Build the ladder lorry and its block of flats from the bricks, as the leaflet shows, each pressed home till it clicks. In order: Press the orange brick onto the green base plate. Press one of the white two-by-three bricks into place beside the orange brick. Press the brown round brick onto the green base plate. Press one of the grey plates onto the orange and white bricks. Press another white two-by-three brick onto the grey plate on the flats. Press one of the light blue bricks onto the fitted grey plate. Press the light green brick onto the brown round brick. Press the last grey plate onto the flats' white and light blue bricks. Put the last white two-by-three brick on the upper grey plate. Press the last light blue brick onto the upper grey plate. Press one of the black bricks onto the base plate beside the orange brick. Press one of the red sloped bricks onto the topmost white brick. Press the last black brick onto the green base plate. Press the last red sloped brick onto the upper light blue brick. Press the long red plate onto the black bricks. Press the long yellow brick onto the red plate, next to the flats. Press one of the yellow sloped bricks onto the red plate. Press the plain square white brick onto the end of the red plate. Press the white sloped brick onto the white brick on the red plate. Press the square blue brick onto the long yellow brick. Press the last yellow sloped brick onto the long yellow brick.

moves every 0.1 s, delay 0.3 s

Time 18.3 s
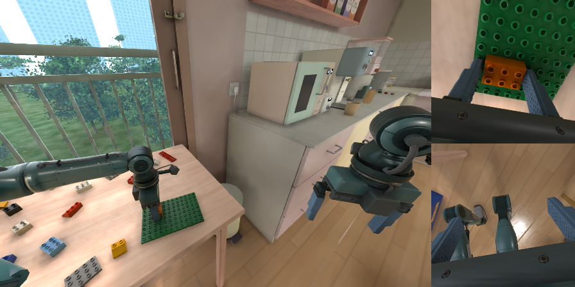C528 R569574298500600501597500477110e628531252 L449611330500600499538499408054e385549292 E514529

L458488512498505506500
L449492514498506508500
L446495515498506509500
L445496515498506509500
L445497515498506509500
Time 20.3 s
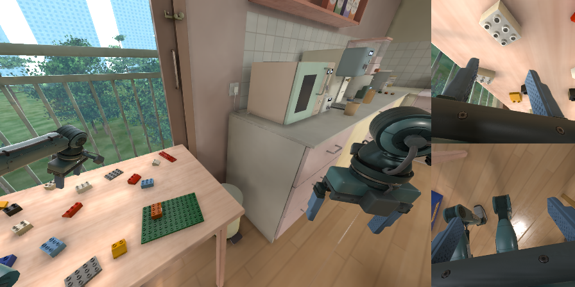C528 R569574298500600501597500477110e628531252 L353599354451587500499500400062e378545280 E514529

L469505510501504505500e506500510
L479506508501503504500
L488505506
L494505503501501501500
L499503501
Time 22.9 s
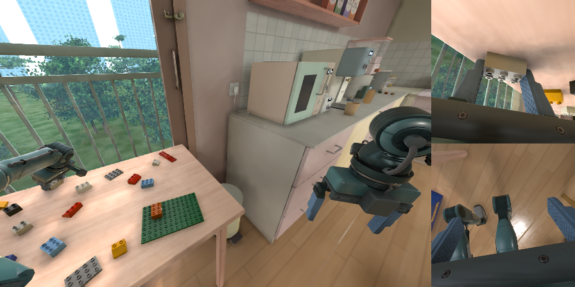C528 R569574298500600501597500477110e628531252 L326611361439579507489500401047e383550288 E514529

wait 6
L500500499
hold
hold
hold
L499491500
L502482500
L515478499500498500500
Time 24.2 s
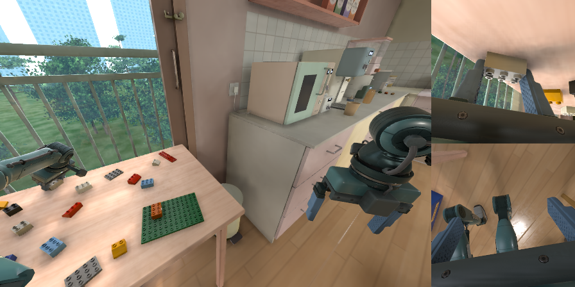C528 R569574298500600501597500477110e628531252 L326611361439579507489500401046e383550288 E514529

L531480498500497499500
L545486497500495498500
L552491495500494498500
L557494495500494498500
L558494495500494498500
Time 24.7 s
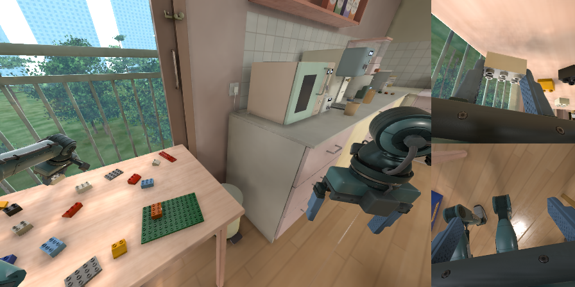C528 R569574298500600501597500477110e628531252 L337602360440580505492501400046e380547284 E514529

L558495495499494497500e504496507
L558496495499494497500
L558496494500494497500
L559497492500493497500
L558499489500493497500
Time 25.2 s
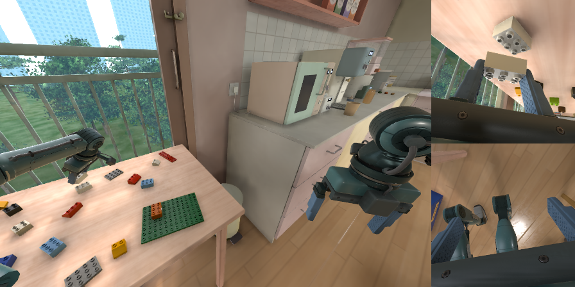C528 R569575298500600501597500477110e628531252 L366599358442582499503500400046e381546286 E514529

L558501487499492498500
L556502484500492498500
L556503481500492497500e512500515
L554504477500491497500
L553505475500489498500e514499516
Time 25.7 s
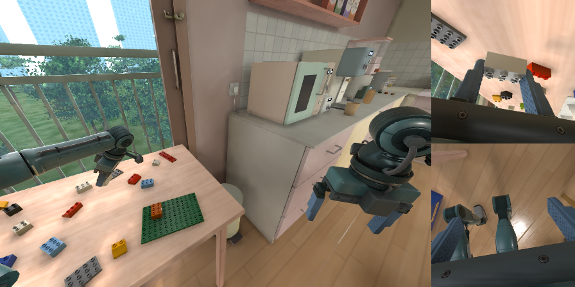C529 R569575298500600501597500477110e628531252 L396598352446584492515501401046e386547294 E514529

L551507471500486498500e514496515
L548507468500483497500e513490514
Re500499500 L539506466500476497500e510485510
Re500502500 L529504467500468498500e506484506
L519501470500464499500e499488499
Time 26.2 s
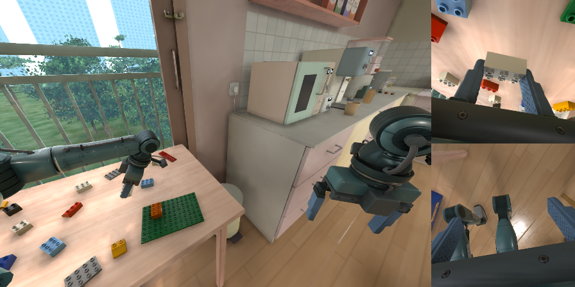C528 R569575298500600501597500477110e628531252 L423601339451585482536501407046e393545301 E514529

L512500474500464499500e494496494
L507499479500465499500e490498490
L505499483500465499500
L504498486500464499500
L503498488500464500500
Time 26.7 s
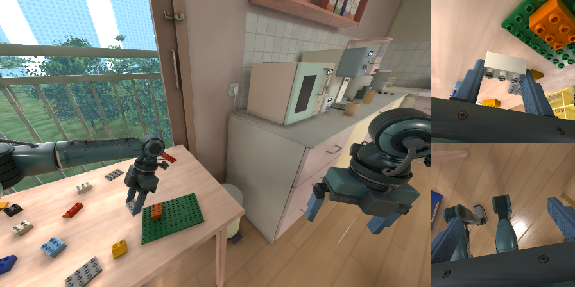C528 R569575298500600501597500477110e628531252 L432601325468586460579500438046e393541301 E514529

L502498490500465500500
L501499491500465500500
L501499494499465500500
L501499496499465500500
L501500498499466499500
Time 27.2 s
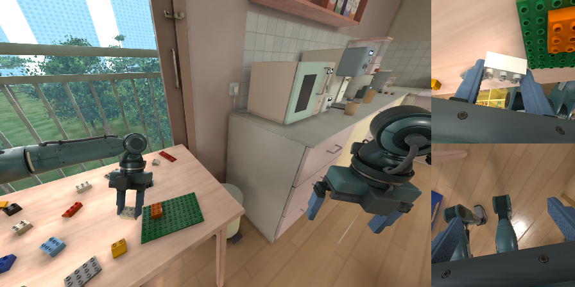C528 R569574298500600501597500477110e628531252 L434600318501586450600500503046e384542291 E514529

L501500499499465499500
L502501501499465499500
L503502503499465499500
L504503505499465498500
L505503506499466497500
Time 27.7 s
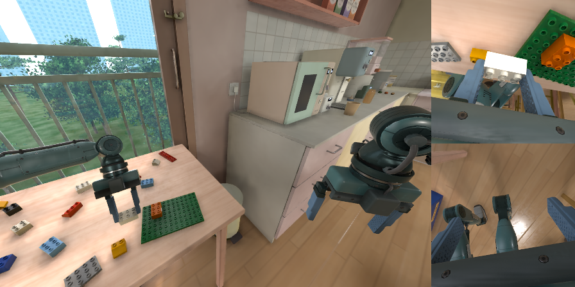C528 R569574298500600501597500477110e628531252 L435600317532585459579500562046e377543278 E514529

L505504507499465497500
L505504507499466497500
L506505508499465497500
L506505510500466497500
L506505510501468496500
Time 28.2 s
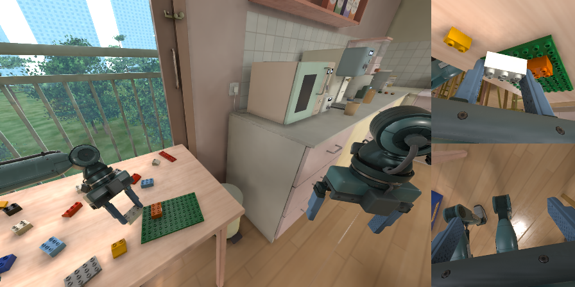C528 R569574298500600501597500477110e628531252 L438602320554582485527500596046e372544265 E514529

L505505509501472496500
L505504507500477497500
L504503506500483498500
L503502504501488499500
L501501502501493499500
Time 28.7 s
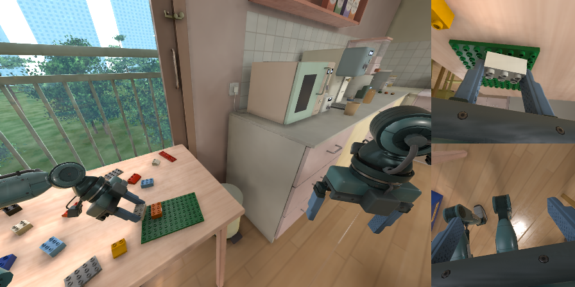C528 R569574298500600501597500477110e628531252 L440604325559579514478500597046e370544256 E514529

L500502501
L500504501500499500500
L500504500
L500503500
hold
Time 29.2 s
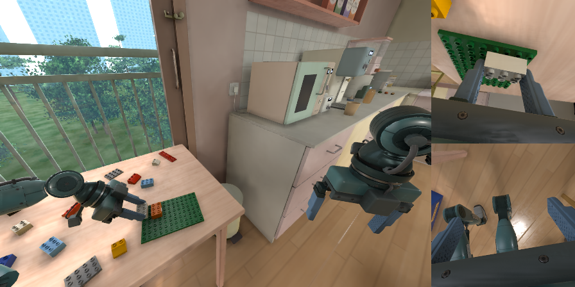C528 R569574298500600501597500477110e628531252 L441605326558578524463500593046e370543253 E514529

L500501500
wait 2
L502501501
L504502502499500500500
L505502502
L505502502
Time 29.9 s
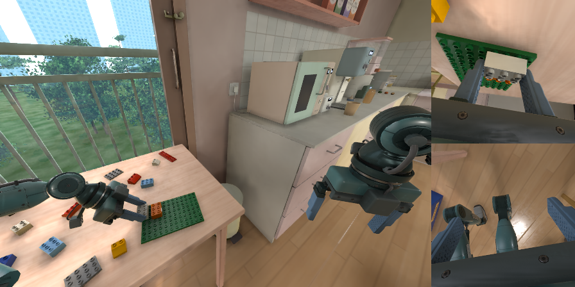C528 R569574298500600501597500477110e628531252 L441606326557578524462499593046e370543253 E514529

hold
L501502500
hold
L500502500
L500502500
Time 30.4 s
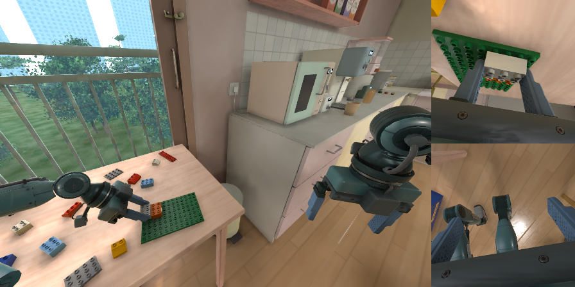C528 R569574298500600501597500477110e628531252 L443607327557579523462500593046e370544256 E514529

L500503500
L500506500
L500509500
L500512499499500500500
L500512499
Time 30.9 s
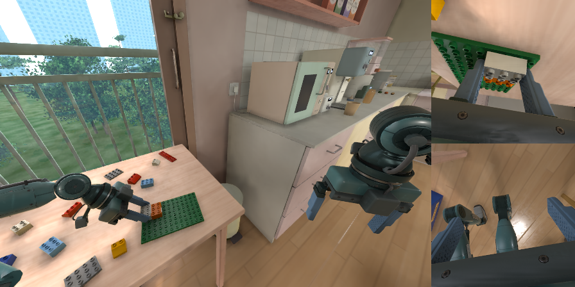C528 R569574298500600501597500477110e628531252 L443608327558578523462500593046e370544256 E514529

L500513499
hold
hold
L500507499
L500502499500500500510
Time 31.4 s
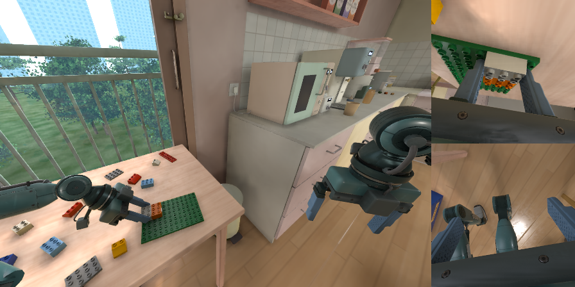C528 R569574298500600501597500477110e627531253 L443609328558578523462501593046e370544257 E514529

L500501499500500500508
hold
hold
hold
hold
L500491501
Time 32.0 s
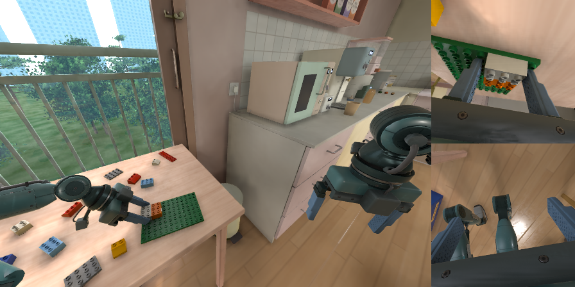C528 R569574298500600501597500477110e628531252 L443609327558578523462501593054e370544256 E514529

Re500499500 L500480501e499503494
L500467501
L500459500500501500492
L499452500499502501500
L497447502499504502500
L492447507498511506500
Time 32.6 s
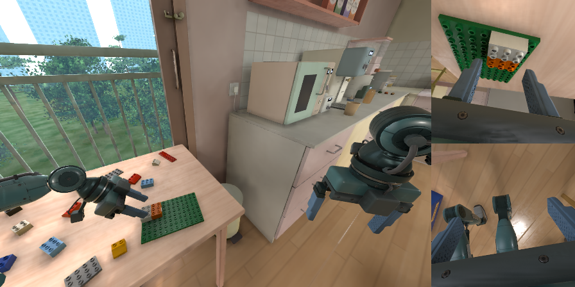C528 R569574298500600501597500477110e628531252 L443597327558578523463501593051e370544253 E514529

L487450510497519509500
L483457513497526512500
L481465514499529515500
L480472515500531516500
L479477515502531516500e518485539
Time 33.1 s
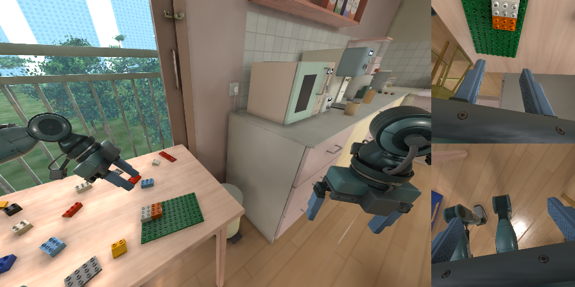C528 R569574298500600501597500477110e628531252 L438571330552585506487501599046e372543265 E514529

L478481515504531515500
L478482515505532515500
L478484515506531515500
L479484515508530514500e510483512
L480486513509528512500e505482503
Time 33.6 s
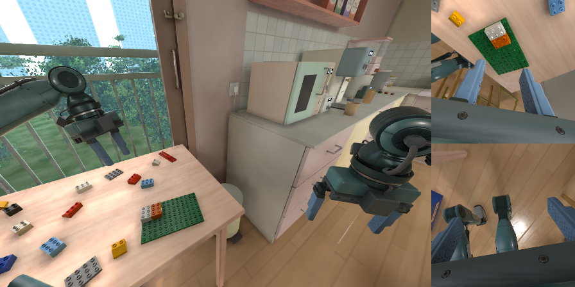C528 R569574298500600501597500477110e628531252 L427559338525596489541500591046e380536284 E514529

L482489511509525509500e502486499
L487495509507519507500e500494498
L490499507506514505500
L494502504504509503500
L497503502
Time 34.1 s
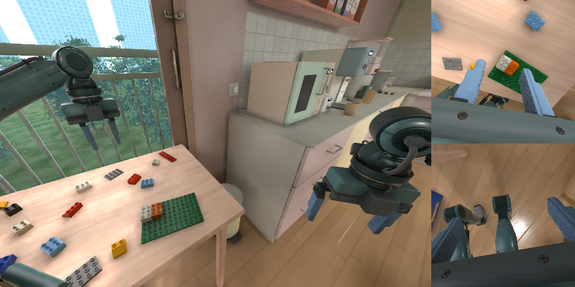C528 R569574298500600501597500477110e628531252 L417553344502600497578500563046e383529287 E514529

L499502501500501500500
hold
hold
hold
B498501500
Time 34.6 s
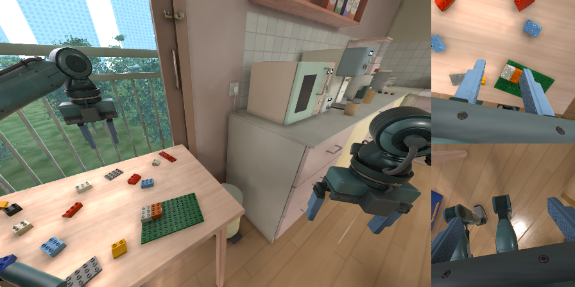C528 R569575298500600501597500477110e628531252 L416554345500600500583500556046e383530286 E514529

B494504499
B490507498
B487511497
B483514497
L500501500 B479516496
B476519495
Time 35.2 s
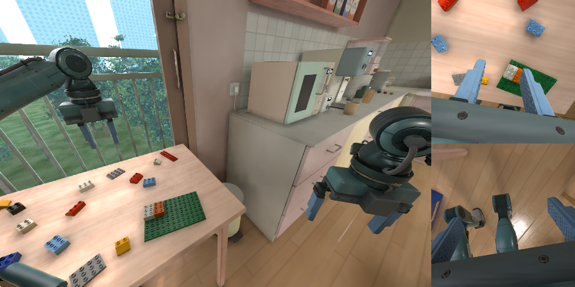C528 R569575298500600501597500477110e628531252 L416554345500600500583500556046e382530286 E514529

B473522494
B469525493
B466527493
B463529492
B461531492
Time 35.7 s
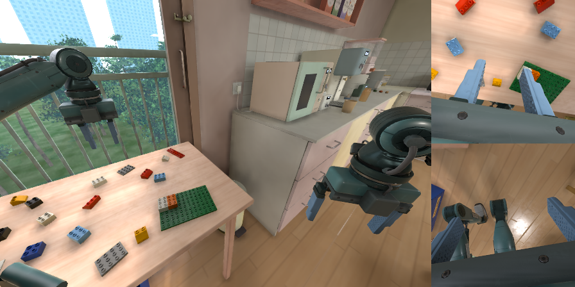C529 R569575298500600501597500477110e628531252 L416554345500600500583500556046e383530286 E514529

B458533491
B455535491
B453537490
B452539490
B451540489
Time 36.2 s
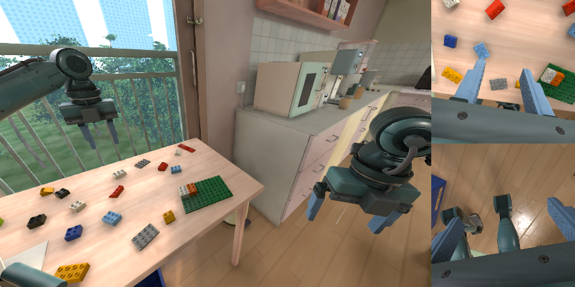C529 R569575298500600501597500477110e628531252 L416554345500600500583500556046e382530286 E514529

B450540489
B449541489
B447542489
B447542489
B448542489
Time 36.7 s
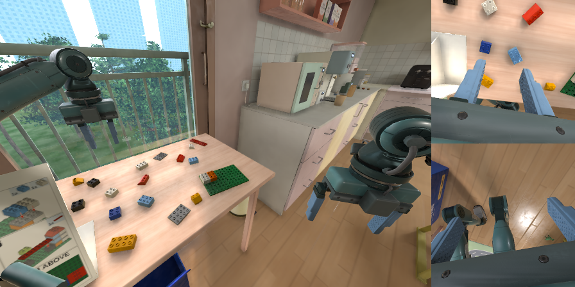C529 R569575298500600501597500477110e630531255 L416554345500600500583500556046e385530288 E514529

B448542489
B448541489
B449540489
B450540489
B451539490
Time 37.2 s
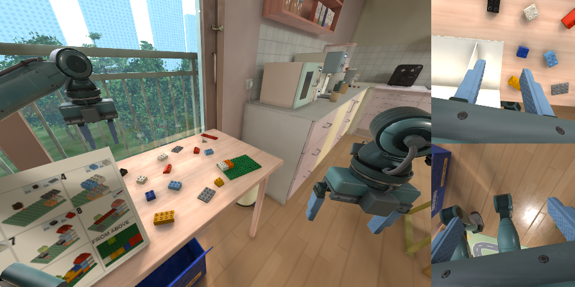C528 R569574298500600501597500477110e628531252 L416554345500600500583500556046e383530286 E514529

B453538490
B455536490
B457534491
B459532492
B462530492
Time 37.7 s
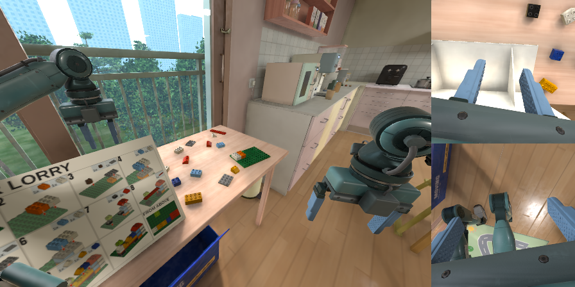C528 R569574298500600501597500477110e630531255 L416554345500600500583500556046e385530288 E514529

B466528492
B468525493
B471523494
B474520495
B478518495
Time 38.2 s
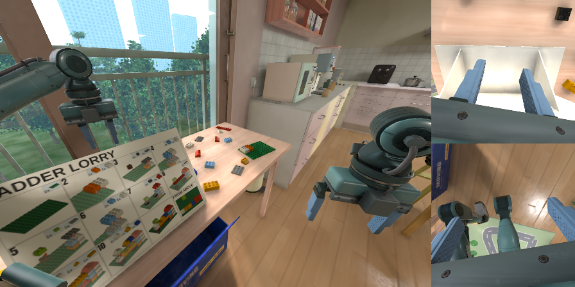C529 R569575298500600501597500477110e628531252 L416554345500600500583500556046e383530286 E514529

B482515496
B485512497
B489508498
B493505499
hold
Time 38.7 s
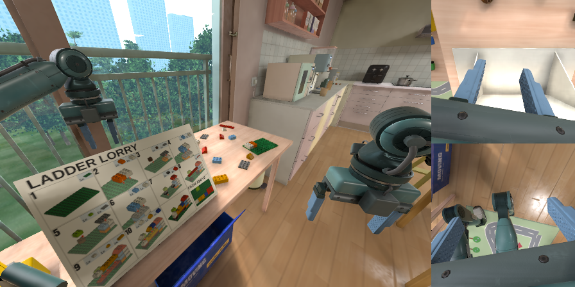C528 R569574298500600501597500477110e628531252 L416554345500600500583500556046e383530286 E514529

hold
hold
hold
hold
L496507502
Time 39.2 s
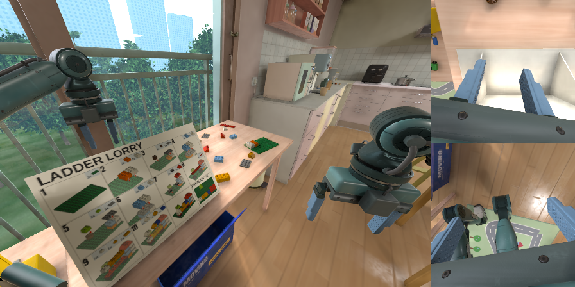C529 R569575298500600501597500477110e628531252 L416554345500600500583500556046e382530286 E514529

L492515504
L487525506
L483531507
L480538508
L479541509
L479543510
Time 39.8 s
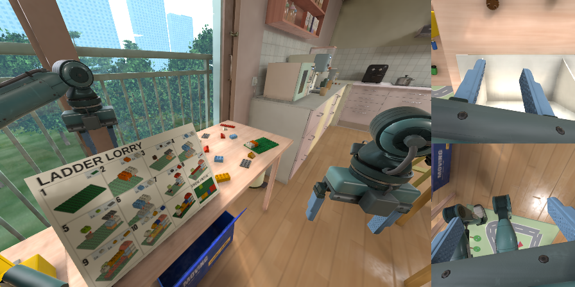C528 R569575298500600501597500477110e628531252 L412561347500600500583500556046e381532285 E514529

L479544510500501500500
L480544509
L481544508
L483540507
L486535506
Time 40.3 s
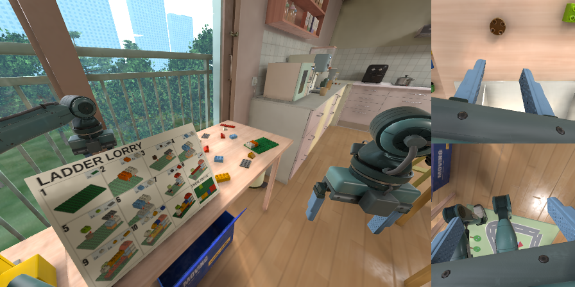C528 R569575298500600501597500477110e628531252 L400585352500600499583500556046e379539282 E514529

L491528504
L496521502e501500500
L498512501
L499506501
L500503500
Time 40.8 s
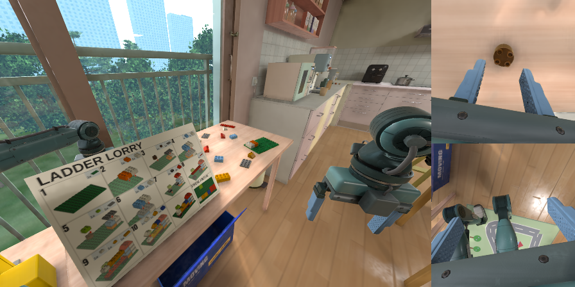C529 R569575298500600501597500477110e628531252 L394603354500600500583500556046e379542282 E514529

hold
hold
L500500500
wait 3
L501500501
hold
hold
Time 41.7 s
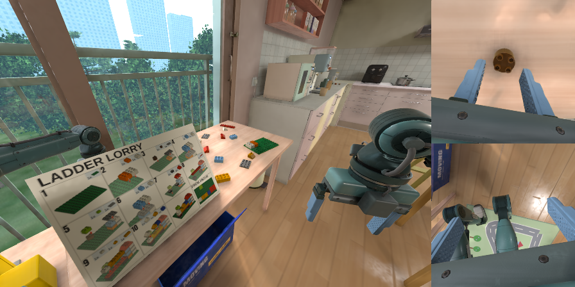C528 R569575298500600501597500477110e628531252 L394605355500600500583500556046e379542282 E514529

hold
L499504500
L499509500500501500500
L499514500
L500516501
L500514500
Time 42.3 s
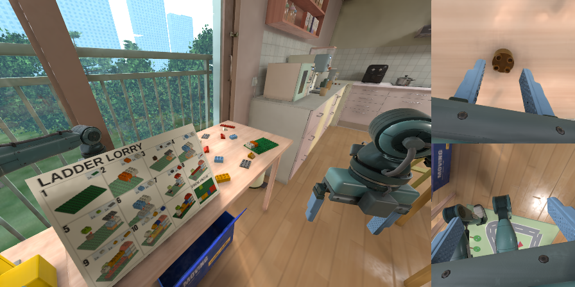C528 R569575298500600501597500477110e628531252 L394606355500600500583500556046e379543283 E514529

L500511500
L500508500
L500505500
L500502500
hold
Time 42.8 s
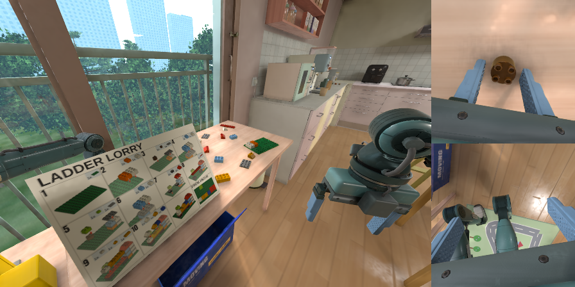C528 R569575298500600501597500477110e628531252 L394612355500600500583500555046e379544283 E514529

L500500500500500500460
L500500500500500500460
L500500500500500500460
L500500500500500500464
hold
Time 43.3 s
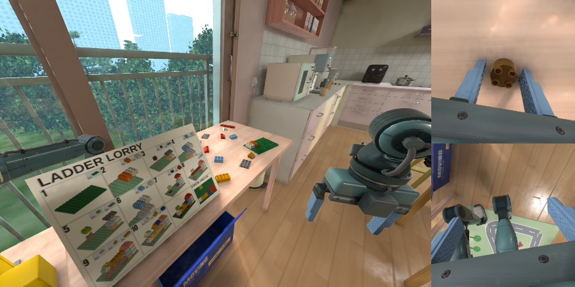C528 R569575298500600501597500477110e628531252 L394613355500600500583500555041e379544283 E514529

hold
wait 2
L500491500
L500480500
L500466501
L500457500
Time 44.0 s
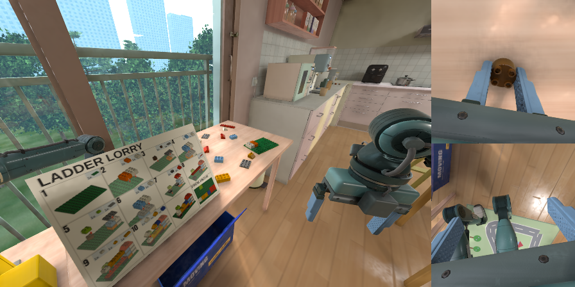C529 R569575298500600501597500477110e628531252 L394612355500600500583500555030e379544283 E514529

L500449500
L500444500
L500442500e504486504
L500441500
L501441500
